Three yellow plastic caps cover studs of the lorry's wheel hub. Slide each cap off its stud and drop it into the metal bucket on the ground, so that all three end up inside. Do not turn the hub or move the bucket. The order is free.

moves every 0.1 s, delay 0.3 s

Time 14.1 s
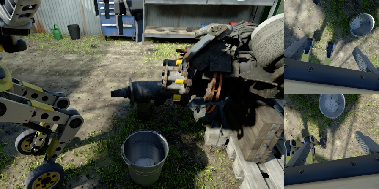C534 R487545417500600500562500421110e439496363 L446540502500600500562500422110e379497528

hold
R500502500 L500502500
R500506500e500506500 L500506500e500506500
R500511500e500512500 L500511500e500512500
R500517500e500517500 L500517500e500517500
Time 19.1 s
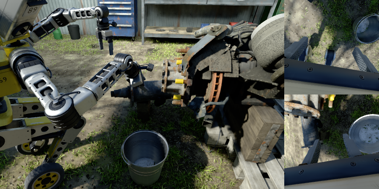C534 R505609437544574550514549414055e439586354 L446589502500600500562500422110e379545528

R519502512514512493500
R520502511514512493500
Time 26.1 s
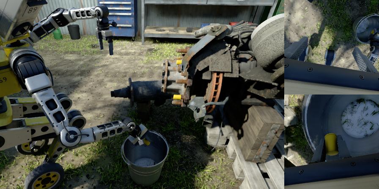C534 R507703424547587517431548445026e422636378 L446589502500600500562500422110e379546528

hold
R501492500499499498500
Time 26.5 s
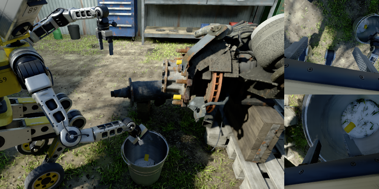C534 R507703424547587517431548445055e422636378 L446589502500600500562500422110e379546528

R504454505496498489500e498493487
R506448508495498488500e502492489
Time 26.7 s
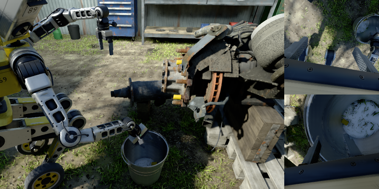C534 R507699424550585516433550444055e421636376 L446589502500600500562500422110e379546528

R507445511494498488500
R508444514494498488500
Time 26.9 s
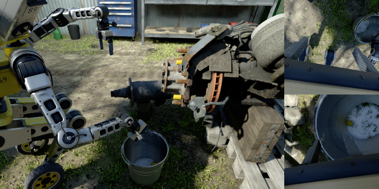C534 R508689425556581515438553442055e421635373 L446589502500600500562500422110e379545528

R510443517495497487500
R510445519495497488500
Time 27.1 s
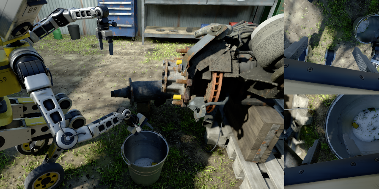C534 R509678428563577512444556439055e422633372 L446589502500600500562500422110e379546528

R511446521495498488500e519495511
R512446523495498488500e522494514
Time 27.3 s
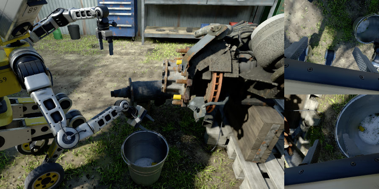C534 R511665431570571511451558435055e424632373 L446589502500600500562500422110e379546528

R512447524495498489500e522494518
R513448525496498489500e523493523
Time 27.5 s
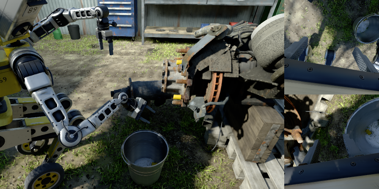C534 R513654436576565510457560432055e427632375 L446589502500600500562500422110e379546528

R514449526496498490500
R515450527496498490500
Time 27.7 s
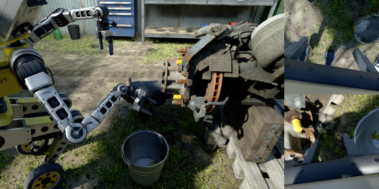C534 R516642441581559509463561430055e432630379 L446589502500600500562500422110e379546528

R516450528496498490500
R517452529496498490500
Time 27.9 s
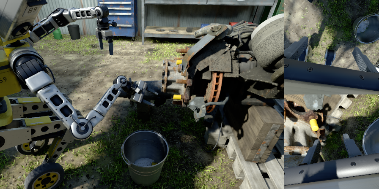C534 R519631446585552508469561427055e437629385 L446589502500600500562500422110e379546528

R519453530496498491500e523483532
R522454530496498491500e522479532
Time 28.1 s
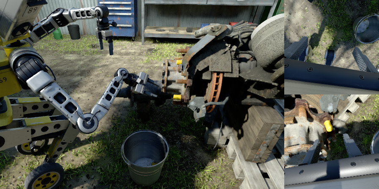C534 R522621452588546508475561425055e442627391 L446589502500600500562500422110e379546528

R525455530497498491500e519478533
R526462526497498492500e515479530
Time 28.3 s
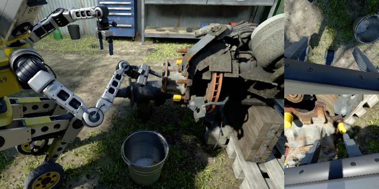C534 R526611459591541508480560423055e447623399 L446589502500600500562500422110e379546528

R525473520498499494500e511482524
R526485512498499495500
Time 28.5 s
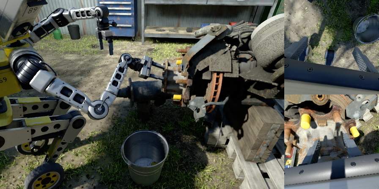C534 R532601465593535508485560421055e451618406 L446589502500600500562500422110e379545528

R527495506
R529502501
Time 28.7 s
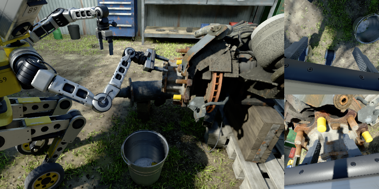C534 R537595470595531508488559420055e453614412 L446589502500600500562500422110e379545528

R531504499
R528504498
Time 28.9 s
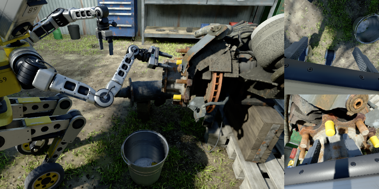C534 R543593471596528508489558419055e455611414 L446589502500600500562500422110e379545528

R522504498
R514503499
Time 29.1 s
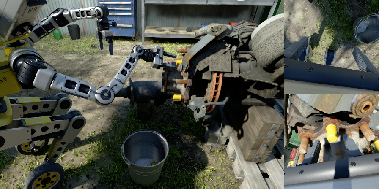C534 R549594471596528508490558419055e456609417 L446589502500600500562500422110e379545528

hold
hold
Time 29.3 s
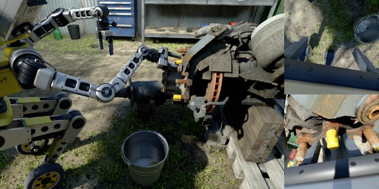C534 R554594471596528508490558419055e456607418 L446589502500600500562500422110e379545528

R500501500
hold
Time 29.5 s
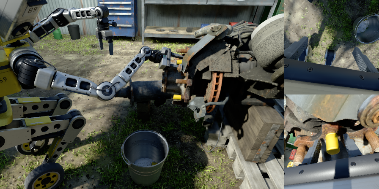C534 R556594471596528508490558419055e457606419 L446589502500600500562500422110e379545528

R500500500500500499460
R500500500500500499460
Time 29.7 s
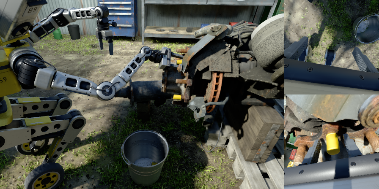C534 R556595471596528508490558419055e457606419 L446589502500600500562500422110e379545528

R500501499500500500460
R500499501500499500473
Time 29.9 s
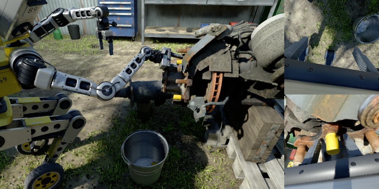C534 R556595471596528508490558419054e457606419 L446589502500600500562500422110e379545528

hold
hold
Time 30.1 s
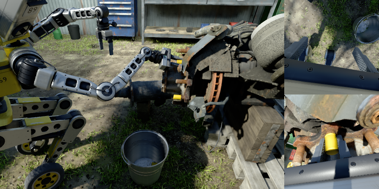C534 R556595471596528508490558419027e456607418 L446589502500600500562500422110e379545528

R498499501
R495499502
R491499502
R486499503
R485500502
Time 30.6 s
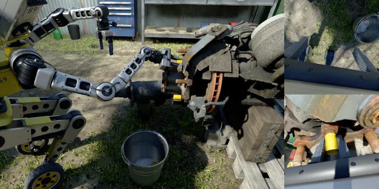C534 R556595471596528508490558419027e456607418 L446589502500600500562500422110e379545528

R484500502
R482500503
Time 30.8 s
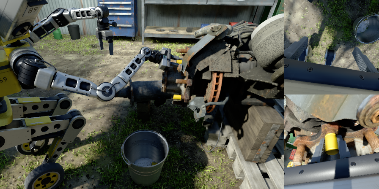C534 R554595471596528508490558419027e456608418 L446589502500600500562500422110e379545528

R479500503e497507493
R479500501e498506493
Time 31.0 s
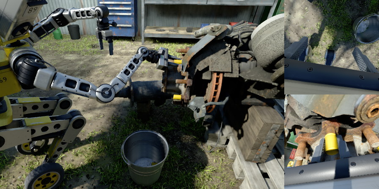C534 R551595471596528509490558419027e455610417 L446589502500600500562500422110e379545528

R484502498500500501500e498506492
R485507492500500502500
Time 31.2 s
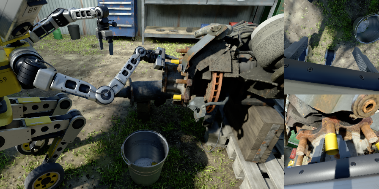C534 R547595472596528509490558419027e455611415 L446589502500600500562500422110e379545528

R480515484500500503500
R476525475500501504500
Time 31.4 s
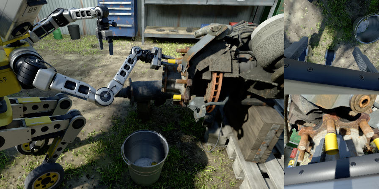C534 R542595472596528509491558419028e454613413 L446589502500600500562500422110e379546528

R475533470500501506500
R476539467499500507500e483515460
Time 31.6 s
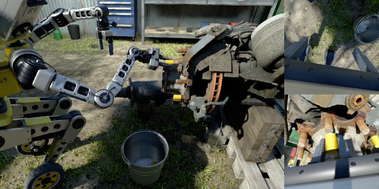C534 R539597470595529509490558419028e453616409 L446589502500600500562500422110e379546528

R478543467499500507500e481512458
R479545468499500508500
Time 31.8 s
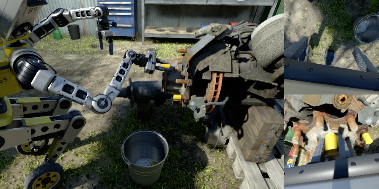C534 R533602464594532509487558419028e450620402 L446589502500600500562500422110e379546528

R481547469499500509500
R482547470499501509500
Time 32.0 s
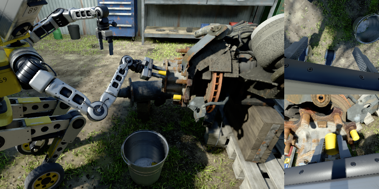C534 R528611457592537509485556419028e446622393 L446589502500600500562500422110e379545528

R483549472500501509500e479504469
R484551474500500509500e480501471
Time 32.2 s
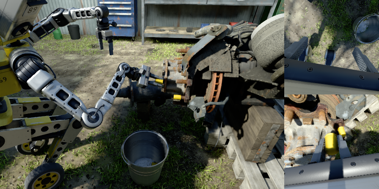C534 R524620450590543508482555418028e441625385 L446589502500600500562500422110e379545529

R486552475499500510500e482500475
R487553477499500511500
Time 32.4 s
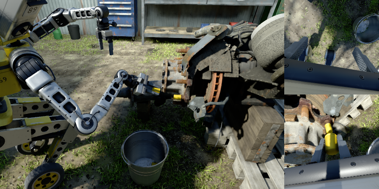C534 R520631444587548508478553418027e437626378 L446589502500600500562500422110e379546528

R488553478499500511500
R488555481499500511500
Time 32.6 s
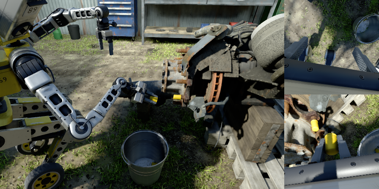C534 R517642438584554508474551418027e433626373 L446589502500600500562500422110e379546528

R489556483499500512500e491503495
R490557486499500513500e495503499
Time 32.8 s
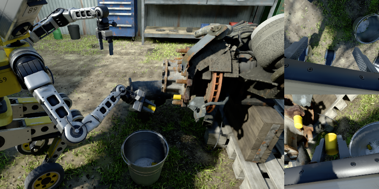C534 R514653433579561507470549418027e429626370 L446589502500600500562500422110e379546528

R491557487499500513500
R492556491499500513500
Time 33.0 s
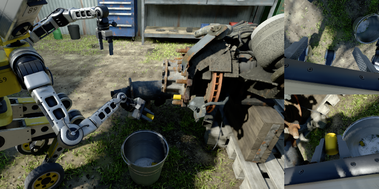C534 R512665429574567507466545417027e427627368 L446589502500600500562500422110e379546528

R494553493499500512500
R496547496499500511500
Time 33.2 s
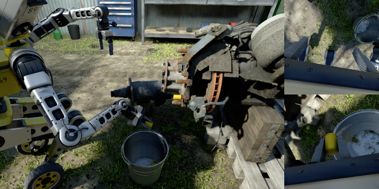C534 R510677426567574506462541417027e426628369 L446589502500600500562500422110e379546528

R497538498499500510500
R498524500499500506500
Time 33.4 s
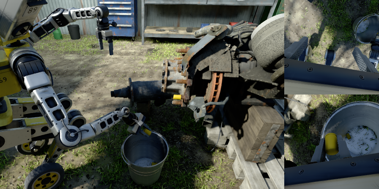C534 R508689425560580505459537417027e426630372 L446589502500600500562500422110e379546528

R499510500
R500502500500500501500
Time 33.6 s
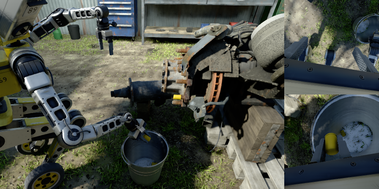C534 R507699424553584505456533417027e427632376 L446589502500600500562500422110e379546528

hold
hold
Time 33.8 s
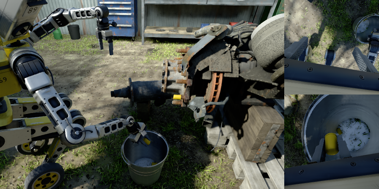C534 R507703424550586504454531416027e427633377 L446589502500600500562500422110e379546528

R500500500500500500528
hold
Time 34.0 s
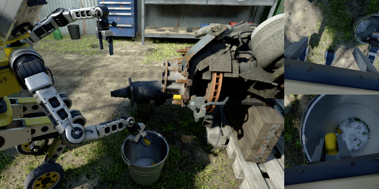C534 R507703424550587504454530416027e427633377 L446589502500600500562500422110e379546528

hold
hold
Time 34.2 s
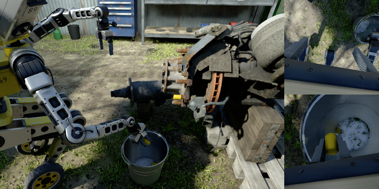C534 R507703424550587504454530416027e427633377 L446589502500600500562500422110e379546528

R500495500502500498500
R501487501505502495500
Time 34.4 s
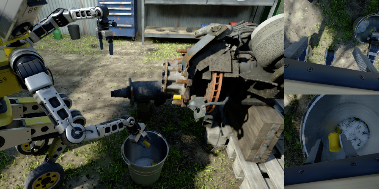C534 R507703424549587504454530416055e427633377 L446589502500600500562500422110e379546528

R502480502508503492500e492496485
R502475504511504490500
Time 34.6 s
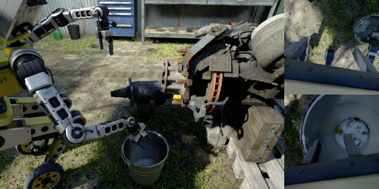C534 R507703424550587505454531417055e427633377 L446589502500600500562500422110e379546528

R503470506513505489500
R503467508514505488500
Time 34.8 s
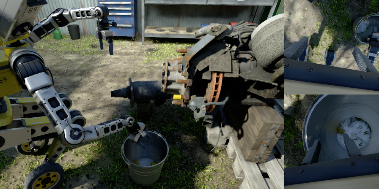C534 R507699424554584508454537419055e425632374 L446589502500600500562500422110e379546528

R504465510514505488500
R504465512514505488500
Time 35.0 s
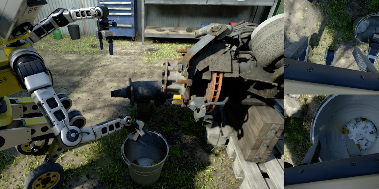C534 R508694425560579513455547424055e422632370 L446589502500600500562500422110e379546528

R506464513515505487500
R507464515515506487500e484513509
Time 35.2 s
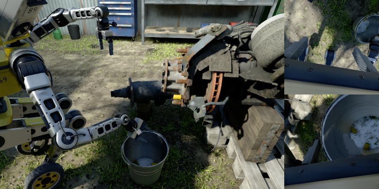C534 R508686427567571519457558431055e418633369 L446589502500600500562500422110e379546528

R509464517514506487500
R511464518514505487500
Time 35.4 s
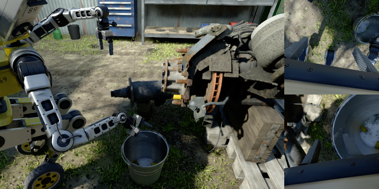C534 R509679430574563523460569439055e414635370 L446589502500600500562500422110e379546528

R514465519514505488500
R517464520514505488500
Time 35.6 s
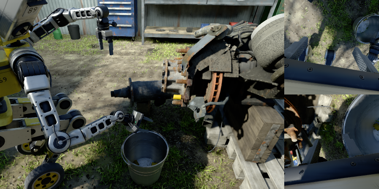C534 R511671433581553526465579449055e412638373 L446589502500600500562500422110e379546528

R522466521514505487500
R527469521514505487500
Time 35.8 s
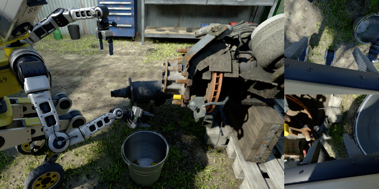C534 R513664437586543528471586459055e410642378 L446589502500600500562500422110e379546528

R534472519515506487500
R539475518515506487500
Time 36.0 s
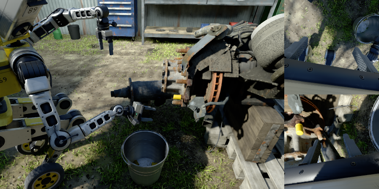C534 R517656441590532529477592470055e409645387 L446589502500600500562500422110e379546528

R543481516513505489500
R545487514509504491500
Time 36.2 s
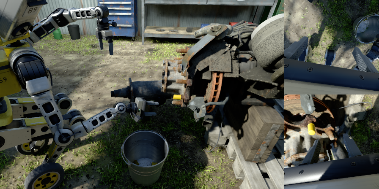C534 R524650446594520528485597481055e411647398 L446589502500600500562500422110e379546528

R542492511506502495500
R536495510
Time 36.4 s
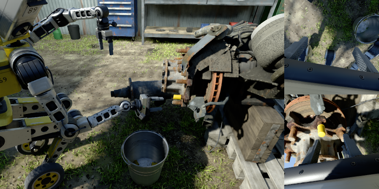C534 R532645450596508525494599492055e415647411 L446589502500600500562500422110e379546528

R529497506
R521498504500500500500
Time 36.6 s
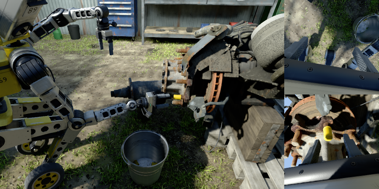C534 R542642453597501523499600498055e421643420 L446589502500600500562500422110e379546528

R513499502
R506499501
